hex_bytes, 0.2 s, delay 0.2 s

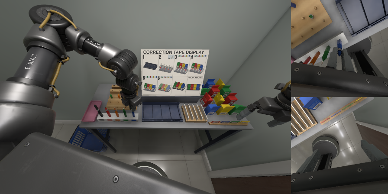R 478 387 198, 0 100 0, 96 0 -27, 110. L -76 471 317, 0 100 0, 72 0 -70, 13. Camera 597, 0 76 65, 100 0 0

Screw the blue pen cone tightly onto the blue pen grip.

8008008008008008000007F87F88047F0815A8EFFF
